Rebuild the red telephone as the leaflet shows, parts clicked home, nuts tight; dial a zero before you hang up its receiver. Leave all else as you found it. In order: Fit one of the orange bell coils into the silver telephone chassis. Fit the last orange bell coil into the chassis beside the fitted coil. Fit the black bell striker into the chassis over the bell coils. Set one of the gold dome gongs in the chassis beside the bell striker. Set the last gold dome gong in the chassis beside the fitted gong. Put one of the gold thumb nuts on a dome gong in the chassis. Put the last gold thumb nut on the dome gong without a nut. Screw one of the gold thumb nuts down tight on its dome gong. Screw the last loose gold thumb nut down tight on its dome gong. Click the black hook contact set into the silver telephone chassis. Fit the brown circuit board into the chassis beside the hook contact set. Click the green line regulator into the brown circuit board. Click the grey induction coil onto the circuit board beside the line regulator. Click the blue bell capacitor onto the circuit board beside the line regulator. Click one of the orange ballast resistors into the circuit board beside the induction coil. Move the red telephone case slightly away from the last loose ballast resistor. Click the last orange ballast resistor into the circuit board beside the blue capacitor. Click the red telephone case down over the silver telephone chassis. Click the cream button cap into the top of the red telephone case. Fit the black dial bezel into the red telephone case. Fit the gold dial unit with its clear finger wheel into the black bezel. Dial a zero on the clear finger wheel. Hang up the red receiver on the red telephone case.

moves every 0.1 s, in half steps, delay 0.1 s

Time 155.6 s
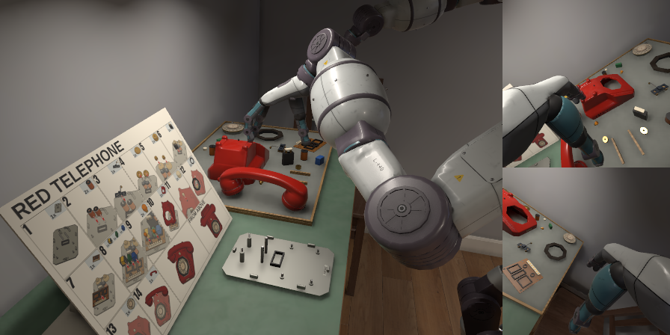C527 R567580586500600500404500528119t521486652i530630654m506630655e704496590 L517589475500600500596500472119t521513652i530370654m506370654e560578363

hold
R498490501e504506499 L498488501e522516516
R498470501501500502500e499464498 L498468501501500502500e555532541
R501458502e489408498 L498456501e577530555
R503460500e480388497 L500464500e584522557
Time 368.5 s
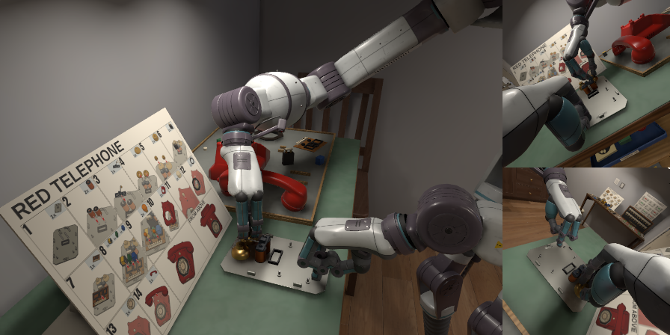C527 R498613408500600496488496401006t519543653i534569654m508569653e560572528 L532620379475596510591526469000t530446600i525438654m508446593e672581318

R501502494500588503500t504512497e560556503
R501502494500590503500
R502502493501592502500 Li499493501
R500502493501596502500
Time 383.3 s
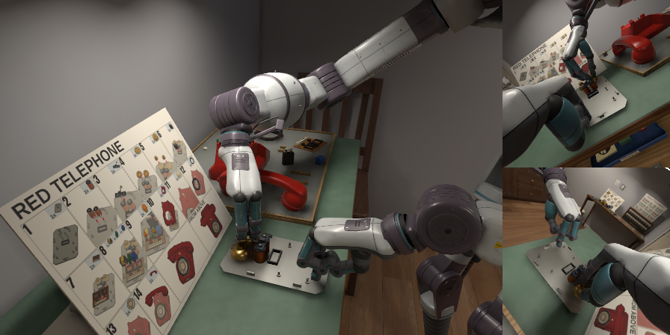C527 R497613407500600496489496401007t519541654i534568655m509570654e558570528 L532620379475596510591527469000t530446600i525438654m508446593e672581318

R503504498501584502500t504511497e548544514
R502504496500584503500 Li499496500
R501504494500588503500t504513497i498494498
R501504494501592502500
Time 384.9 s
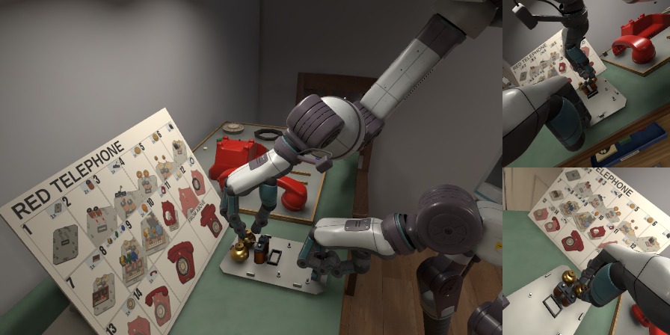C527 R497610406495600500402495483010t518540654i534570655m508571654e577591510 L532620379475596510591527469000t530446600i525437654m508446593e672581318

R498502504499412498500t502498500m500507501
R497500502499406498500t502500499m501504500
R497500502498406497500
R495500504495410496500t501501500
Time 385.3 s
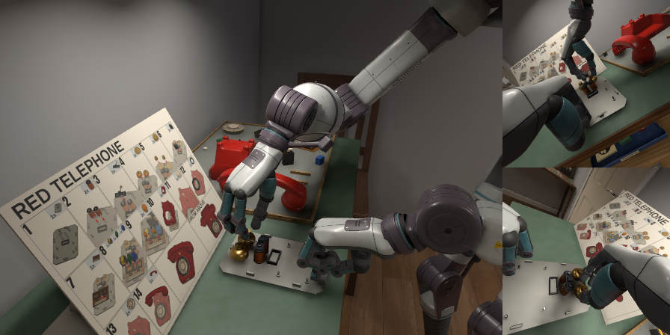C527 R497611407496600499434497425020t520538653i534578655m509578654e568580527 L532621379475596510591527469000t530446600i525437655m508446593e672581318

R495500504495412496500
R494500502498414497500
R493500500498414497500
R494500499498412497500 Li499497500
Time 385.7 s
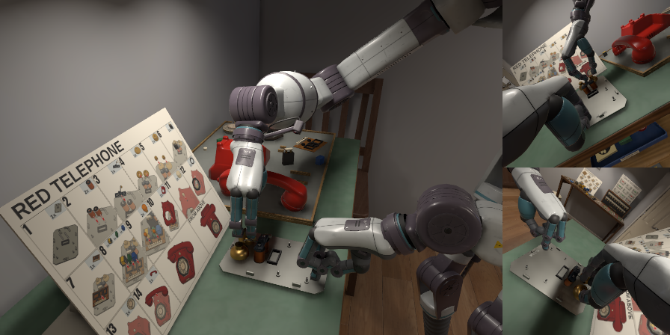C527 R497611407498600496492496400019t521538654i534578655m509578654e557569529 L532621379475596509591527469000t530446600i525437655m508446593e672581318

R496500498499412496500
R496498498499424496500
R496498498500444497500
R497500500500468497500
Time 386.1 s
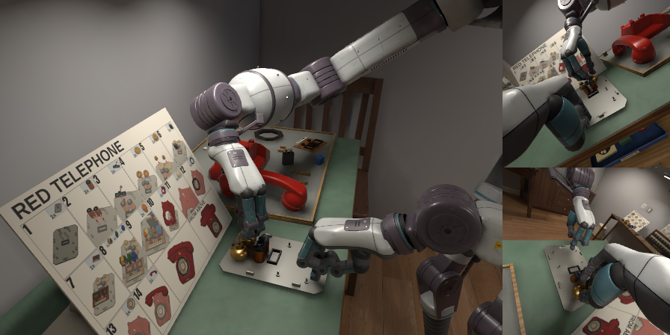C527 R497610407502600496545495411019t521538654i534578655m509578654e549562517 L532621379475596510591527469000t530446600i525437655m508446593e672581318

hold
hold
hold
hold
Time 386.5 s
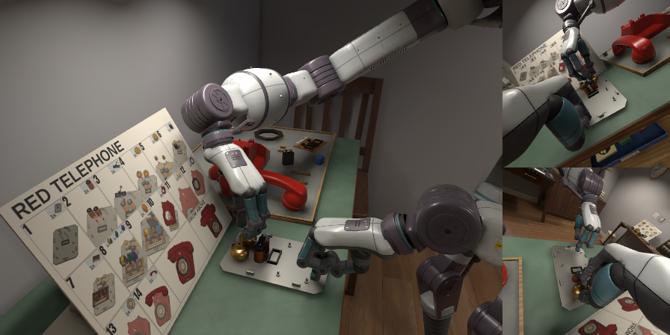C527 R497610407503600496550495413019t521538654i534578655m509578654e548562515 L532621379475596510591527469000t530446600i525437655m508446593e672581318

Li500498500
R500504500
R502510503500502500500
R504514505501504502500
R500514503
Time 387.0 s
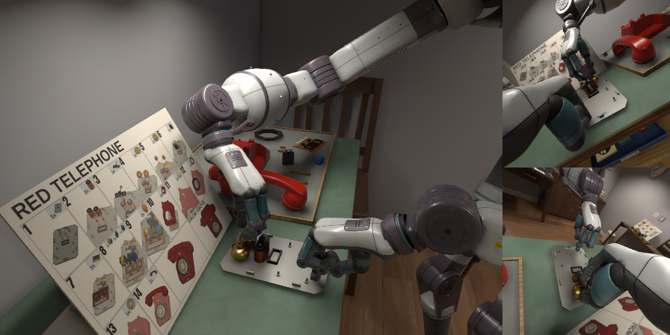C527 R497611407503600496549495413019t521538654i534578655m509578654e549563517 L532621379475596510591527469000t530446600i525437654m508446593e672581318

R500510500500502500500t501504500i500496500m500497501
Rt501506500i500494500m500496501
R500504500500502500500t500506500i500494500m500496501 Li499497500
R499504498500504500500t500500499i500494500m500495500 Li499497500
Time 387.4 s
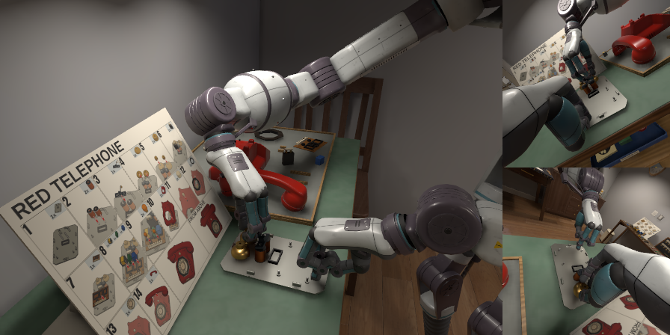C527 R497612408502600496548496412012t521541654i534573655m509574655e549563517 L532620379475596510591527469000t530446600i526438654m508446593e672581318

R499502498500504500500i500499500m500494500
R499502498500504500500t500503499i500498499m500499499
R497502500500512500500t501513497i499495498m499497498
R497502500500530500500t501510498i499496498m499498498
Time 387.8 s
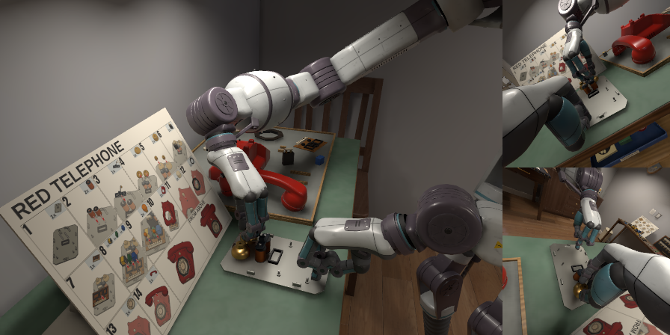C527 R497613407502600496544496410010t521540653i534571655m509571655e550564518 L532620379475596510591527469000t530446600i525438654m508446593e672581318

R500502500500550500500t501509498i499495499
R503502498500570500500t502509498i499494498
R502502496500582500500m500498500e555548544
R502502496498586501500t504510497m500498499e566562526 Li499496500
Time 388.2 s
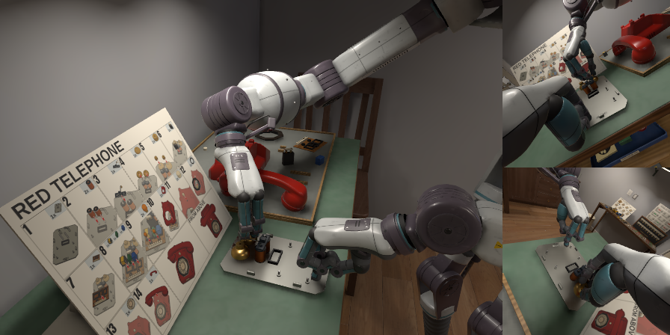C527 R497613408501600496504496400006t519543653i534569655m509570653e558570528 L532620379475596510591527469000t530446600i525438654m508446593e672581318

R502502496500586503500t505512497m500497499
R502504496500588503500
R501502494500590503500e560562471 Li499495501
R501502494501594502500t505513496i498494498m500496498
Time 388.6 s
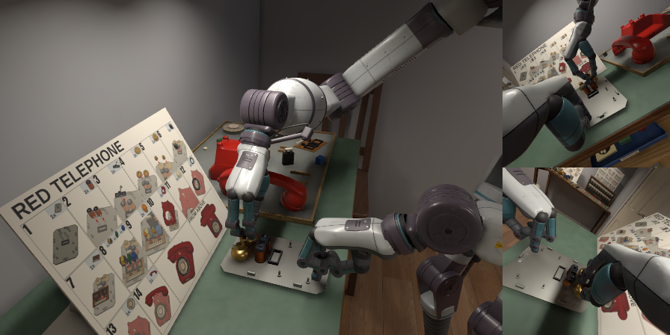C527 R497613407498600496443496418005t519544653i534569654m509569653e570582527 L532620379475596510591527469000t530446600i525438654m508446593e672581318

R501502494501598502500
R500502493501600502500t506514496i498493498m500495498
R498502494504600502500t506515496i498492498
R499502496504588502500t506516495m499493497e525526395
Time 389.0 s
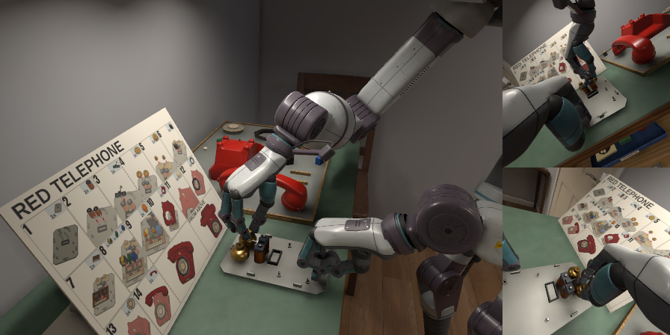C527 R497613407496600498403495476005t519544653i534569654m509570654e582594507 L532620379475596509591526469000t530446600i525437654m508446593e672581318

R500502497504568502500e503506426
R499502498503542500500t503507498i499496498m500497499
Rt500499500i500500499m501501500
R499500498503502500500t500499500m501502500
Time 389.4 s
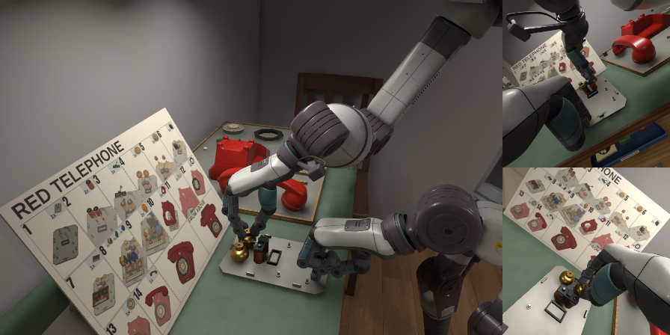C527 R497613407495600501402495518005t519544653i534569655m509569653e583595497 L532620379475596510591527469000t530446600i525437655m508446593e672581318

R499498498503496500500t500499500i500501500m500502500
R499492498502484499500t500499500m500501500
R500488500500466500500t500498500i500501500m500502500e485488543
R498490501499442498500t501495500i500506500m500506500e477482577
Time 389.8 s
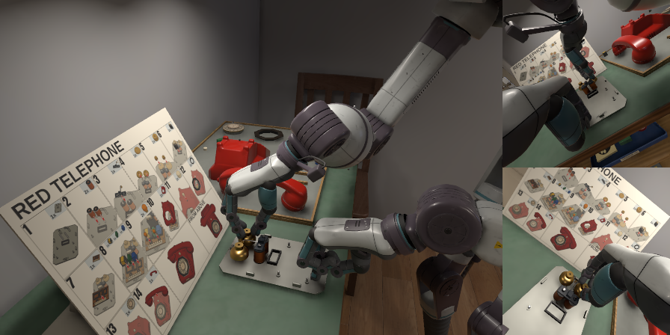C527 R498611407495600502401495510008t519543653i534571655m509572654e581594501 L532621379475596510591527469000t530446600i525437655m508446593e672581318

R498498504499418498500i499507500m500505500e470472601
R500502503499402498500t502497500m500503501 Li499497500
R500502503498398497500m500501501
R497500502498402497500i500501500
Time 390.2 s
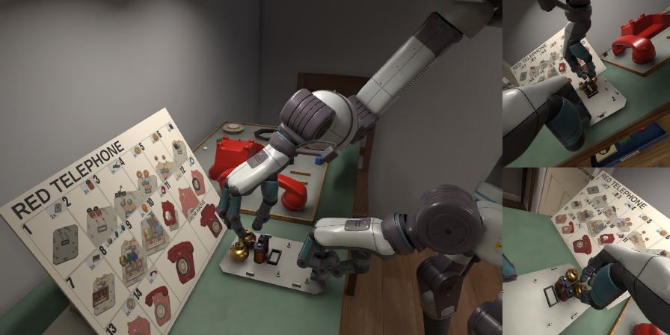C527 R498611407495600500413495450019t520538653i533577655m509577654e573586522 L532621379475596510591527469000t530446600i525437655m508446593e672581318

R497500502496406498500
R497500502495408496500
R495500504496412495500
R495500504498412497500
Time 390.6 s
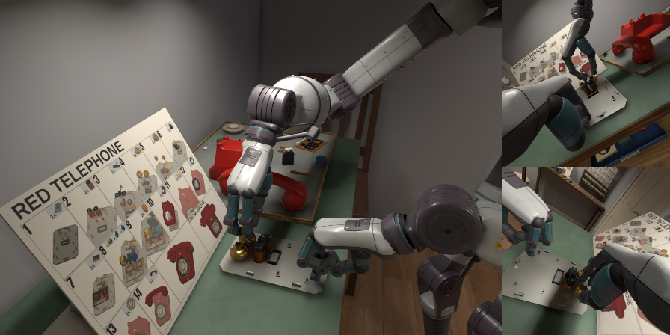C527 R498610407497600497466496406019t521538653i534578655m509578655e561572530 L532621379475596510591527469000t530446600i525437655m508446593e672581318

R496502501499410496500
R496502501499412496500
R496500498499424496500
R497500500499442496500 Li499498500
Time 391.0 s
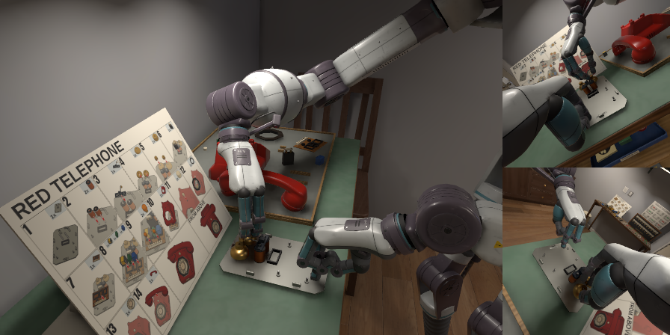C527 R497610408500600496529496404019t521538653i534578655m509578655e551564521 L532621379475596510591527469000t530446600i525437655m508446593e672581318

R499500498500466497500
hold
hold
hold
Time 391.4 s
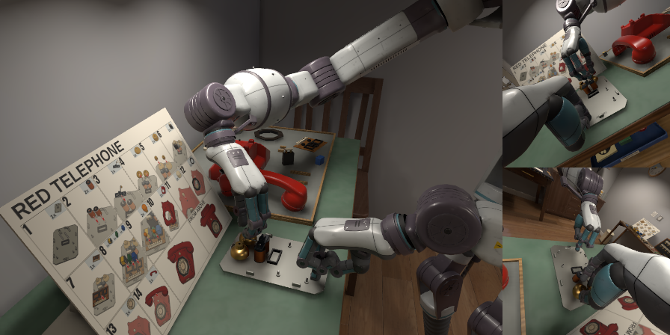C527 R497610407502600496548495412019t521538653i534578655m509578655e549563517 L532621379475596510591527469000t530446600i525437654m508446593e672581318

R499508498500498500500
R499516498500494500500
R500516500
R500510500t501501500i500498500m500498500
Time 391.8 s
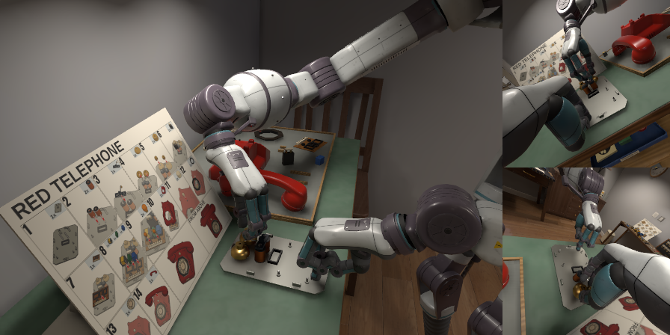C527 R497612407503600496550495414019t521538653i533577654m509578655e549563516 L532620379475596510591527469000t530446600i525438654m508446593e672581318

R500508500500502500500t501504500i500496500m500495500
Rm500495500
R499504498500504500500t500504500i500495500m500495500
Rt500499500i500495500m500495500 Li499497500
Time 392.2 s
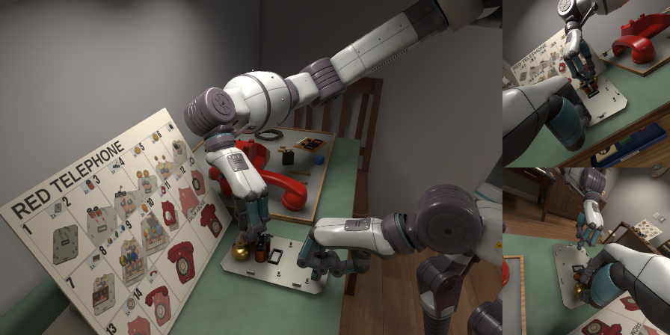C527 R497613408502600496549495413012t522541653i533573654m509572654e550564516 L532620379475596510591527469000t530446600i525438654m508446593e672581318

R499502498502504499500i500495500m500495500
R499502498502506499500i500500499m500495500
R498504501500522500500t500502500i500499500m500499500 Li499496500
R498504501500544500500t501512497i499496498m500497498
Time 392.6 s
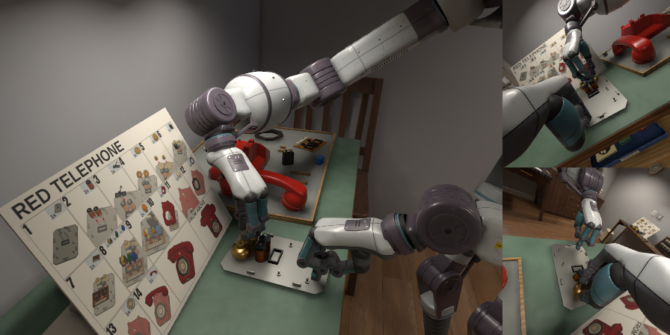C527 R498613407503600496545495411010t521538653i534570654m509568655e551564518 L532620379475596510591527469000t530446600i525438654m508446593e672581318

R500504500500566500500t502521494i498490497m499493496
R502504499500580500500t503527491i498487495m499489494e550540555
R503502498500586503500m499492496e568562535
R504502495500590503500t507524492i497486495
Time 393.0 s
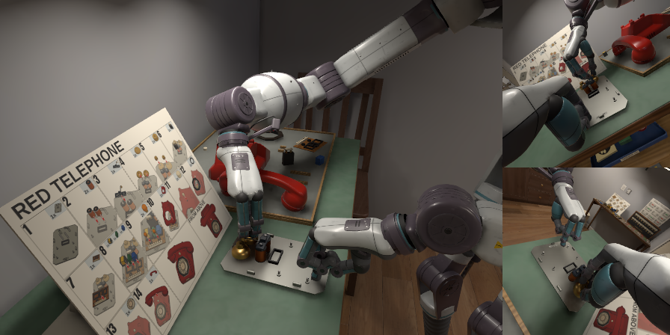C527 R497613408501600496496496400001t517544652i534569654m509561651e561573528 L532620379475596510591527469000t530446600i525438654m508446593e672581318

R504502492500590503500t509523492i496486495m500499501e563560501
R501502492500590503500t508522492i496488496m500498500e562562477
R501504492500594503500
R503504490501600502500 Li499495501
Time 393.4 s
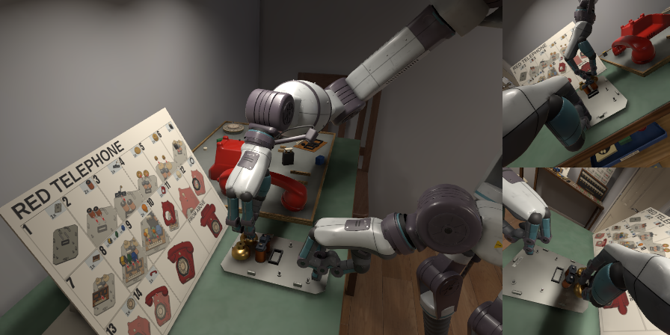C527 R497613408497600497435496424000t516545652i534569655m508559650e574586524 L532620379475596509591526469000t530446600i525438654m508446593e672581318

R500502490501596502500
R500502490501578502500
R500502490501554502500t505515495i498492497 Li499495501
R500504493501526502500t501503499i499498499m500499499 Li499494501
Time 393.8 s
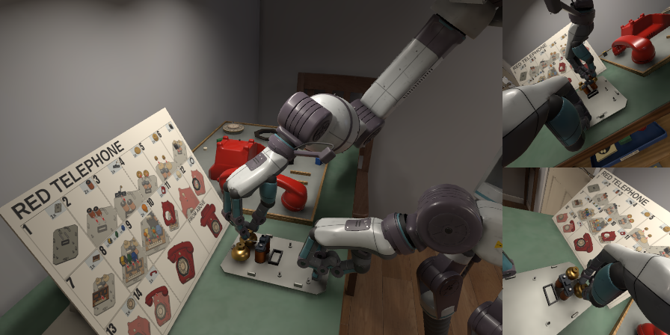C527 R498613407496600499403495476000t516546652i534569655m508560651e583595508 L532620379475596509591526469000t530446600i525438654m508446593e672581318

R501502494t501499500i500500499m500499499 Li499494501
R500500497t501498500m500500499
R500496497502496499500i500500499 Li499493501
R500488497t501499500i499500500m500501500
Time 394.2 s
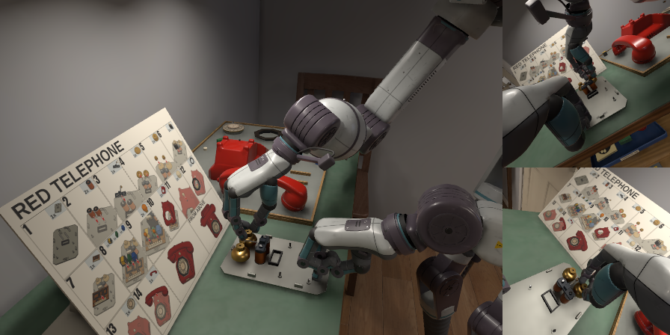C527 R497612407495600499402495483002t516543652i535572655m508561650e583595507 L532620379475596509591526469000t530446600i526439654m508446593e672581318

R500482497500498500500t500497500i499502500m500504500e488492504
R500482497t502494501i499507500m500513502
R497484500t503495501i500506500m501514503
Rt504497501m501511503
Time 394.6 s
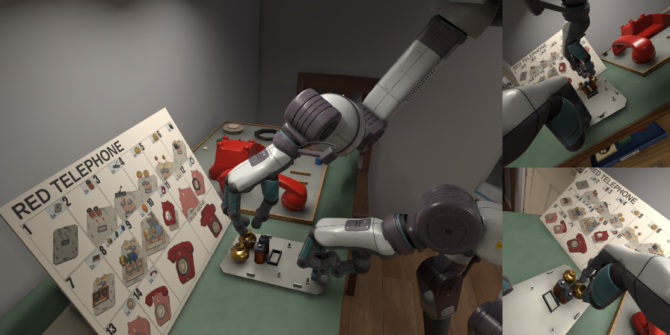C527 R498609407495600500402495481012t517539652i534575655m508569651e581594507 L532620379475596510591527469000t530446600i525437655m508446593e672581318

Rt503500501m500505502
Rm500503502
Rm500502501
R500500500 L502510499
R499498498 L502500499i499496500
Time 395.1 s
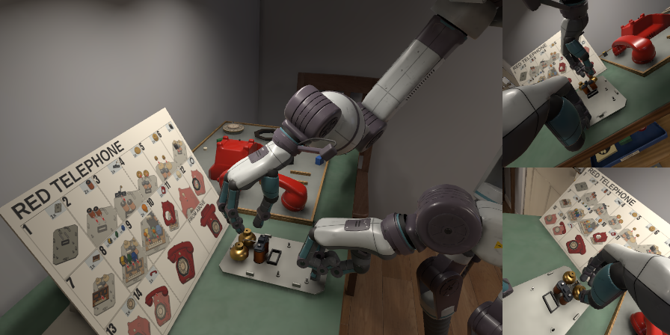C527 R498608407495600500402495481019t521538653i534578655m509578654e581593507 L532621379475596510591527469000t530446600i525436655m508446593e672581318

R497496500 L500486500
L498468501i499497500
L500458500i500499500
L502462499i500501500
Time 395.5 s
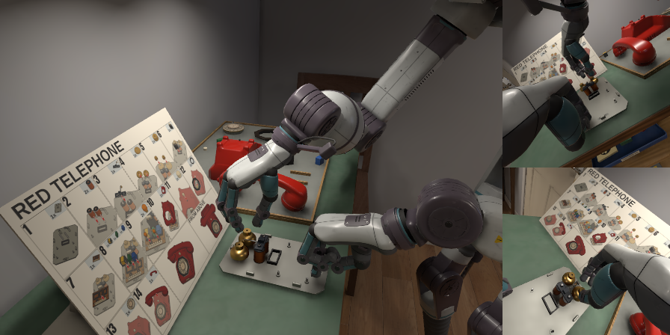C527 R497607407495600500402495481019t521538653i534578655m509578654e580593507 L532616379476597509592526469000t530446600i525437655m508446593e671579316

R503502500 L502472499i500501500
L500486500i500501500
R500502500 Li500502499
hold
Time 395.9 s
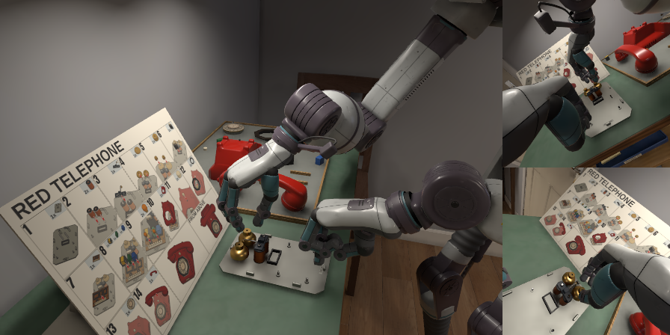C527 R498607407495600500402495481019t521538653i534578655m509578654e580593507 L532611379476597509592526469000t530446600i526439654m508446593e670578315

hold
Li500499500
hold
R503500500
L500504500
hold
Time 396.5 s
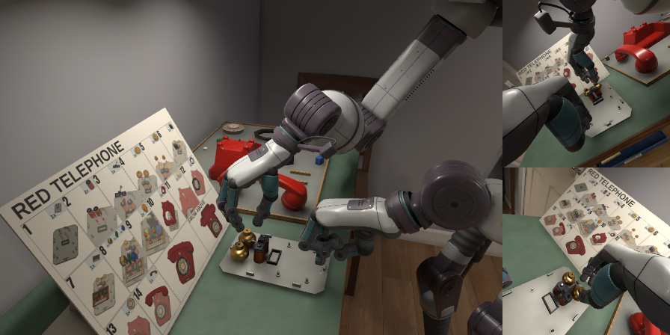C527 R498607407495600500402495481019t521539653i534578655m509578654e580593507 L532611379476597509592526469000t529446600i526441653m508446593e670578316

hold
hold
Rt501499500i500501500
Rt500492501i499510502m499494496
Rt500475503i497528504m498480478
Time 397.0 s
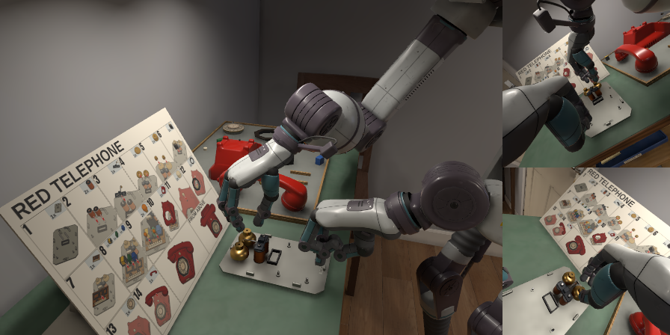C527 R498607407495600500402495481021t521537654i534580655m509577654e580593507 L532611379476597509592526469000t529446600i526441653m508446593e670578316

Rt500460501i494540501m499476457
Rt501457497i491539496m500486452
Rt501470495i491525494m501498464
Rm501500481
